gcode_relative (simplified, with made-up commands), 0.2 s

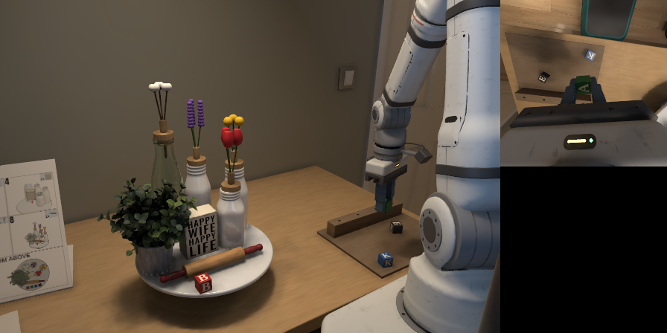R 344 -170 153, -5 -2 -100, -18 98 -1, 25. Base. Camera -209 559 591, 79 -49 -37, -53 -85 0

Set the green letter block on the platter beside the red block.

G91 G1 X5.6 Y45.6 Z13.6 A-0.1 B0.2 C7.7 S16.2
